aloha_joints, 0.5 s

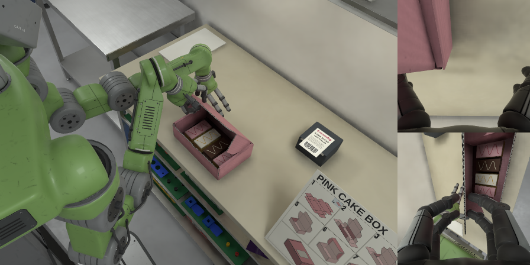R joints -38 -12 78 69 27 -131 -108, 525 41 1140, 59 3 -81, -81 -4 -59, 14, tips 18 -14 146, 18 16 146, -18 13 147, -18 -16 146. L joints -3 24 49 23 30 -103 -51, 682 169 936, 21 2 -98, -6 100 0, 126, tips 18 101 127, 18 -103 128, -18 -101 129, -18 101 129. Torso joints 762. Base. Camera 59 -562 1958, 38 48 -79, 80 -60 2
[-0.060, 0.424, 0.862, 0.406, 0.529, -1.789, -0.896, 1.00, 0.018, 0.101, 0.127, 0.018, -0.103, 0.128, -0.018, -0.101, 0.129, -0.018, 0.101, 0.129, -0.662, -0.205, 1.368, 1.208, 0.477, -2.284, -1.889, 0.11, 0.018, -0.014, 0.146, 0.018, 0.016, 0.146, -0.018, 0.013, 0.147, -0.018, -0.016, 0.146, 0.762, 0.000, 0.000, 0.000]

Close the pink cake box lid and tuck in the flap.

[-0.060, 0.422, 0.863, 0.407, 0.528, -1.789, -0.898, 1.00, 0.018, 0.101, 0.127, 0.018, -0.103, 0.127, -0.018, -0.102, 0.129, -0.018, 0.102, 0.129, -0.662, -0.205, 1.368, 1.208, 0.477, -2.284, -1.889, 0.00, 0.018, -0.007, 0.146, 0.018, 0.008, 0.146, -0.018, 0.005, 0.146, -0.018, -0.009, 0.146, 0.762, 0.000, 0.000, 0.000]
